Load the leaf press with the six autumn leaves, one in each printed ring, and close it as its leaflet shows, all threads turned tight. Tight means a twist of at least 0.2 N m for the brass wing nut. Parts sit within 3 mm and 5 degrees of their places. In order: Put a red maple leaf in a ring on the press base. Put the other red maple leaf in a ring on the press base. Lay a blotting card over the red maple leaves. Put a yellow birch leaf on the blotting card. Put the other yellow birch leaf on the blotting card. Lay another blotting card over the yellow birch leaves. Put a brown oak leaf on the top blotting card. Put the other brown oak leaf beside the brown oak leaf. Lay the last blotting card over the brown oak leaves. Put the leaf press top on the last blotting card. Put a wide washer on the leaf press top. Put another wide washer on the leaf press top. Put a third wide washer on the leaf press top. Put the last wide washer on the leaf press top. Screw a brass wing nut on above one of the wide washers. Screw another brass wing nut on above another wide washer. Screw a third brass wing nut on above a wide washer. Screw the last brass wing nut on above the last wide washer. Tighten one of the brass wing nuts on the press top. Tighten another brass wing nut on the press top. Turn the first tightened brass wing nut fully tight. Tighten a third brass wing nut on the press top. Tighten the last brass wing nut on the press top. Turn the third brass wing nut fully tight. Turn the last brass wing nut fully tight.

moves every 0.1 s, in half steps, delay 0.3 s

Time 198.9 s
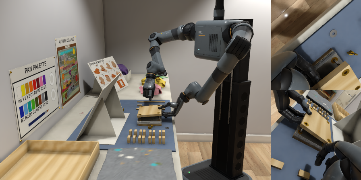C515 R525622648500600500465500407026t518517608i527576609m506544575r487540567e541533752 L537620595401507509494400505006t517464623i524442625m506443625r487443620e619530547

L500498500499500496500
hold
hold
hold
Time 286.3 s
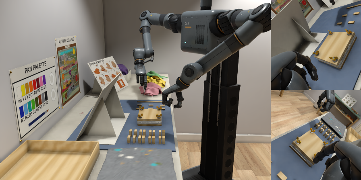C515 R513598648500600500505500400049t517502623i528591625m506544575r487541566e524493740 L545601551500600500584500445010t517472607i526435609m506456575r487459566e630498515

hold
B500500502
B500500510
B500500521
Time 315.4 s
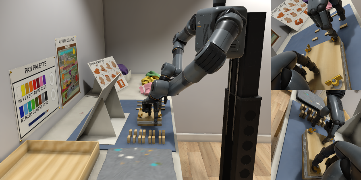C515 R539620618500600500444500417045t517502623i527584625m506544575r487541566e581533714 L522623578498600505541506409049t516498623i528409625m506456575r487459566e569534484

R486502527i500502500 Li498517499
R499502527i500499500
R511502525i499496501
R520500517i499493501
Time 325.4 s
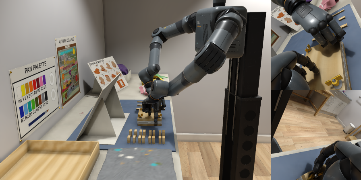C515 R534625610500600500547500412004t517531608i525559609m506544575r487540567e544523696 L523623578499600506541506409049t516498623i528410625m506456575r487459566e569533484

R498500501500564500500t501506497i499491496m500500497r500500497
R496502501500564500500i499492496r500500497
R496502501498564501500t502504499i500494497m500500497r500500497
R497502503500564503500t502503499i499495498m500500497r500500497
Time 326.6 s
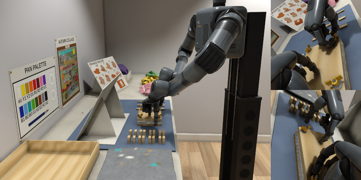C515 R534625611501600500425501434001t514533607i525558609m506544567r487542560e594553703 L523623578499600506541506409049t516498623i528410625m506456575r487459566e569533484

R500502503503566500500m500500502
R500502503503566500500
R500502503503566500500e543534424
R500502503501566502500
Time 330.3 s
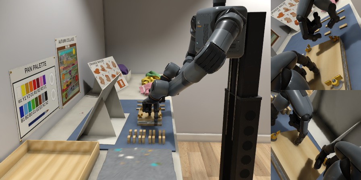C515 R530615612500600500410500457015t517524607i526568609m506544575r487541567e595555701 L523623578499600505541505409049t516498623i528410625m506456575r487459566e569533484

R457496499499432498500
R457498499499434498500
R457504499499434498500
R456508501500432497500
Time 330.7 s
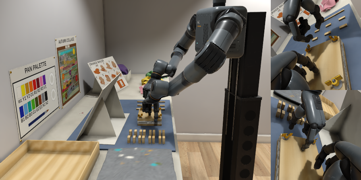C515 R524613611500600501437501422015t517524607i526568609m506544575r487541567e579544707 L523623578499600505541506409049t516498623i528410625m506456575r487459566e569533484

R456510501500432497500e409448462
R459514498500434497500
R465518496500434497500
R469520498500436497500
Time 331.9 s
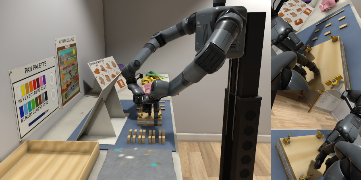C515 R507619611501600500547499412015t517524607i526568609m506544575r487541567e542529690 L523623578499600506541506409049t516498623i528410625m506456575r487459566e569533484

R510530505503496500500t500502499i500498499
R504528502t501508497i499493496m500500497r500500498
R500518500t500499500i500497500m500500501r500499500
R496506498500502500500t500500501i500497502m500500501
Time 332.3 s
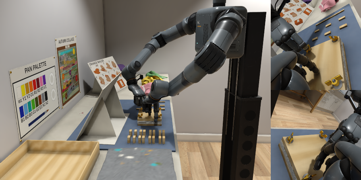C515 R508622612500600500549500413009t517528608i525564609m506544575r487541567e542530690 L523623578499600506541506409049t516498623i528410625m506456575r487459566e569533484

R494502500500516500500t499500502i500503503r500500501
R496502501500534500500t500503501i500503501e511490522
R497502503500550500500t501503499i500496498m500500499r500501499
R496500501498562501500t501503498i500493497m500500497r500500498
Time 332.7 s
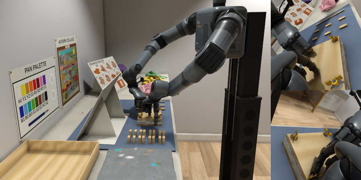C515 R508625612500600501549501413003t517531607i525559608m506544575r487540566e543532689 L523623578499600505541506409049t516498623i528410625m506456575r487459566e569533484

R497502503498568501500t501503498i500493498r500500497
R495502504500568503500t500501499m500500497r500500497
R495502504500568503500i500495498m500500497
R497502503498568501500t501502499
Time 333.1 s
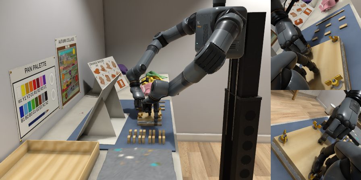C515 R508626612500600501517501401001t518534607i525559609m506544574r487541566e546530695 L523623578499600506541506409049t516498623i528410625m506456575r487459566e569533484

R497502503498568501500t502504499r500501499
R497502503498568501500i500495498m500500498r500501498
R498502504501570502500t503505498i500494497m500500497
R498502504501570502500t503506498m500500497r500500497
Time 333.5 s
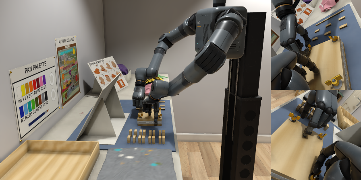C515 R508625613500600501461501408002t515533607i525558609m506544570r487541563e562539702 L523623578499600506541506409049t516498623i528409625m506456575r487459566e569533484

R498502504501570502500m500500497
R498502504501570502500t504505498i500495497m500500497r500501497
R498502504503570503500t504504499
R498502504503570503500t504503499i500496498m500501498r500501498
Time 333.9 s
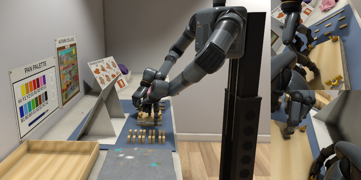C515 R509625613501600500422500438001t514534607i525558609m506544567r487541560e579555698 L523623578499600506541506409049t516498623i528410625m506456575r487459566e569533484

R498502504501570502500m500501500
R501502504501570502500t505502499i500497498m500500501r500500501
R501502504503570500500m500500502r500499502
R500502503502570499500t505501500i500498499m500499503r500499503e512528424
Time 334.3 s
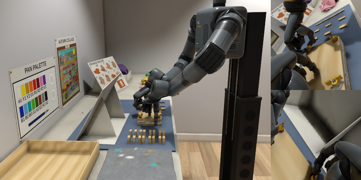C515 R509625613500600500401500483001t513534607i525558609m506545564r486542557e591567685 L523623578499600506541506409049t516498623i528410625m506456575r487459566e569533484

R500502503500570500500
R501502502501568502500m500500502r500500502
R503502503503564500500e491514434
R501502502502558499500m500500502e474506454
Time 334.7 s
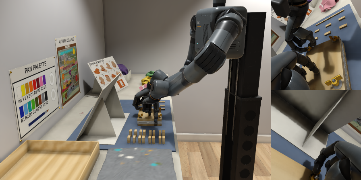C515 R509625613500600500404500528001t512534607i525558609m506544566r487542559e595573673 L523623578499600506541506409049t516498623i528409625m506456575r487459566e569533484

R501502502502552499500r500499501
R501502502500544500500t507501500i500499499m500500502r500499502
R501502502500526500500m500500502
R501502502502510499500t507500500m500500502r500500502
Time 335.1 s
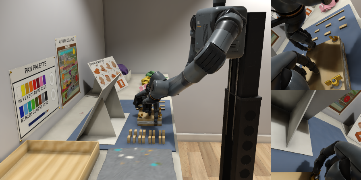C515 R509625613499600500426499567001t511534607i525558609m506544568r487542561e593576660 L523623578499600506541506409049t516498623i528409625m506456575r487459566e569533484

Rm500500502r500500502
hold
R501500502t505501500m500500501
R500492500502496499500t507498501i500502500m500500501r500500501
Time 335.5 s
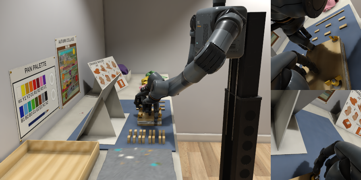C515 R509625613499600501441499581001t510533607i525558609m506544571r487541563e592576653 L523623578499600506541506409049t516498623i528410625m506456575r487459566e569533484

R498482501500486500500t507494502i501507500m500500502r500500502
R498472501500470500500t505492502i501510500m500500503e501498541
R497464500500456500500t505492501i501510499m500500502e500494555
R499470496500446497500t505494499i500507499e501490562
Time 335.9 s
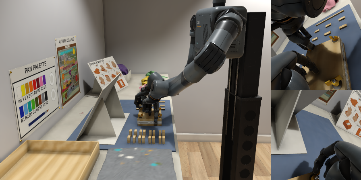C515 R510624614500600501437499577003t511532608i525559610m506544573r487541565e592576655 L523623578499600506541506409049t516498623i528410625m506456575r487459566e569533484

R499482493500440497500t503498499i500502500e502486567
R499488496500438497500e501480572
R498490504499438498500i500499500
R495498510499436498500t500501500i500499500
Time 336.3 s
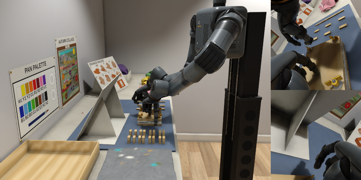C515 R510618613500600501413499549017t517523608i526570609m506544575r487541566e592574668 L523623578499600505541506409048t516498623i528410625m506456575r487459566e569533484

R492506512499438498500
R491510508499440498500 Li499515500
R490512503499444498500e475460560
R490512501499454498500
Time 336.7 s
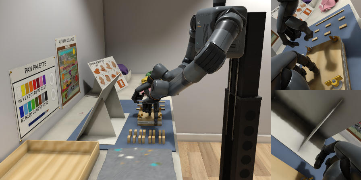C515 R509617615500600501400500510015t518524608i526569609m506544575r487541566e592569680 L523623578499600505541506409048t516498623i528410625m506456575r487459566e569533484

R492510499499466498500 Li499514500
R494506500500482500500
hold
Li499514501
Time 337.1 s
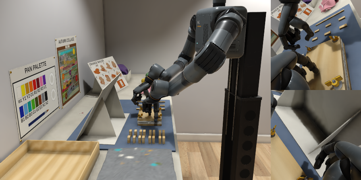C515 R508619616500600501404500473015t518525608i526568609m506544575r487541566e588562692 L523623578499600506541506409048t516498623i527410625m506456575r487459566e569533484

hold
R499502498499502498500t500502500i500497500
R499504496499512498500t499507500i499492500
R499506496500522500500t500504499i500498499
R499506496500528500500t501508497i500492496m500500498r500500499 Li499514500
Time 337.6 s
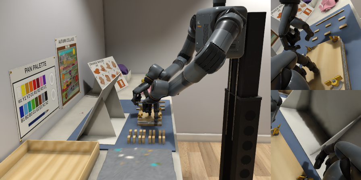C515 R508619616499600501405500468015t518525608i526568609m506544575r487541566e586560694 L523623578499600505541506409049t516498623i528410625m506456575r487459566e569533484

R500506494500532500500t500501500i500496500m500500501r500500501
R502506496500532500500m500500501
R502506496500530500500t499500501i500498502m500500501
R502510496500530500500t500502500
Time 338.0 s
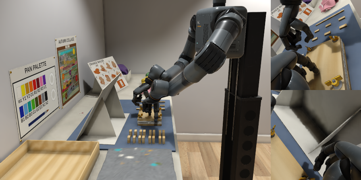C515 R508620615500600500401500485004t518532606i525561607m506544574r487541566e590565688 L523623578499600506541506409049t516498623i528410625m506456575r487459566e569533484

R500514494500528500500t500502500i500499500
R499520496502518499500t501508497i499492496m500500498r500500498
R499526498t500501500i500500501m500500499r500499500e496504493
R497520500t500503499i500497499r500500499
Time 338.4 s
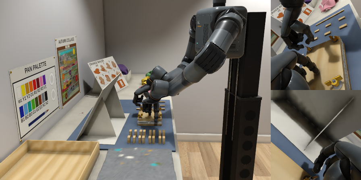C515 R509622614500600499400500507002t517532607i525558609m506544575r487541567e593569681 L523623578499600505541506409048t516498623i528410625m506456575r487459566e569533484

R497510500500502500500t499498502i500504502m500500501r500500501 Li499514500
R499506498500514500500i500504502
R500506500500530500500i500505502
R500508500500546500500
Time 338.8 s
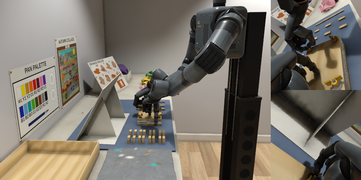C515 R509625614500600500401500513000t518536606i525555608m506544574r487540566e593570679 L523623578499600505541506409049t516498623i528410625m506456575r487459566e569533484

R499508498502556499500t500497503i500504502
R499508498502560499500e497518432
R499508498502562499500t501497503i500500501
R500508497502562499500t501497503i500499499e482508439
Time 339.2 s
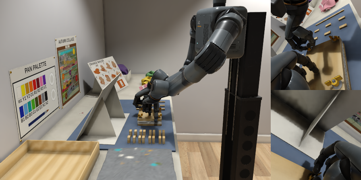C515 R510625614499600499405500533000t517536606i525558608m506544575r487541567e594573673 L523623578499600505541505409049t516498623i528410625m506456575r487459566e569533484

R502508499502560499500t503496503i500498499e473504450 Li499514501
R502510499502558499500t505496503e477502449
R501508502502554499500i500497498
R503508500502546499500i500497498
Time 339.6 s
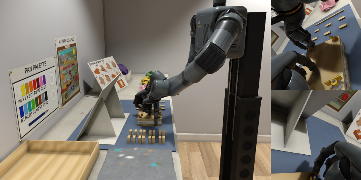C515 R510624613499600500433500574000t512536607i525561610m506544575r487541567e591576657 L523623578499600505541506409049t516498623i528409625m506456575r487459566e569533484

R503508500502540499500t509496504
R500508497500524497500t509496504i500496498
hold
Rt509496503i500495497
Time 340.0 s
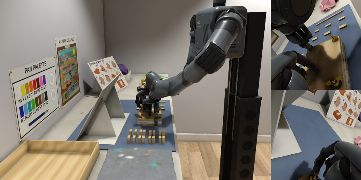C515 R510624614499600500459500591000t514535607i525560610m506544575r487541567e589576649 L523623577499600505541506409049t516498623i528409625m506456575r487459566e569533484

R499510498502502499500
Rt509496503
Ri499494496
R499510498502498499500t507496503i500495497 Li499514500
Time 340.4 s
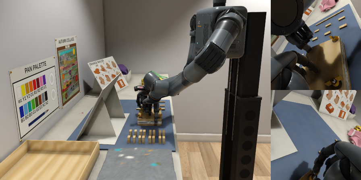C515 R510624614500600500469500595001t515535607i525560610m506544575r487541567e589576645 L523623578499600505541505409049t516498623i528410625m506456575r487459566e569533484

R497510500500486497500t506491508i500502504
R497508500500472497500t503481513i501517512
R496510498502462499500t499469516i503529515
R495514497500454497500t500469514i502527510
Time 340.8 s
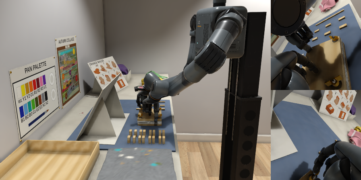C515 R510624614500600500464500593001t516534607i525559610m506544575r487541567e589576647 L523623578499600505541506409049t516498623i528410625m506456575r487459566e569533484

R496522495500452494500t500461510e506498556
R499520498502454496500e504496557
R503522497502464499500t500474500 Li499513500
R507522499503474497500t499477498
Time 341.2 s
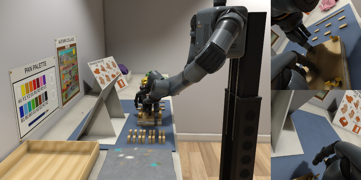C515 R509623614499600500438500578033t517517623i527589625m506544575r487541567e590576657 L523623578499600505541505409048t516498623i527410625m506456575r487459566e569533484

R506520498503482497500t498482497
R502516499504488499500t497490497
R500510500504488502500t498497499 Li499513501
R500508500504488502500t498502500 Li499513501
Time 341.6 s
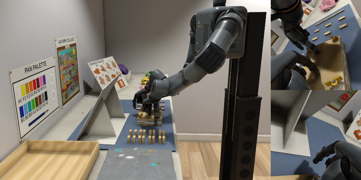C515 R510623614500600499424501565056t519494624i528590625m506544575r487541567e591575663 L523623578499600505541505409048t516498623i527410625m506456575r487459566e569533484

R501506502503488500500t498505501
R498504501503488500500t497508501
R497494503503482500500t497510501
R497484503501474502500t497511501
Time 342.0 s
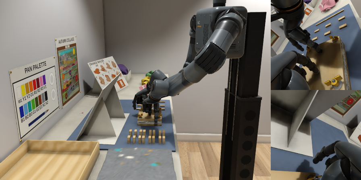C515 R510624613500600499419501559062t518489622i528590625m506544575r487541567e591575665 L523623577499600505541505409049t516498623i528409625m506456575r487459566e569533484

R497478503501460502500t500508501
R495476504500448500500t501504501e493476566
R497478505500442500500e490468574
R495482507500440500500t501500500e490462574
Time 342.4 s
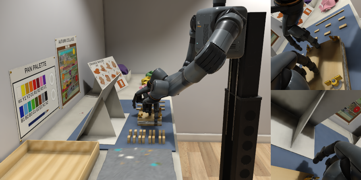C515 R510620614500600500409500541050t515501623i528590625m506544575r487541567e592573672 L523623577499600505541506409049t516498623i528409625m506456575r487459566e569533484

R497484508499440498500e487458571
R495486510499440498500e484452571
R495486512499438498500
R496488514499438498500
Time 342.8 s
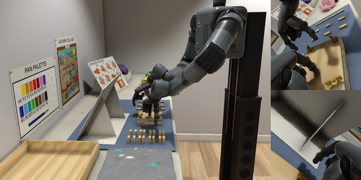C515 R510617615500600501400500504048t516502624i528590625m506544575r487541567e590567684 L523623577499600505541505409049t516498623i528410625m506456575r487459566e569533484

R495490515499440498500
R495494515499440498500
R493502516499440498500
R495506515499444498500
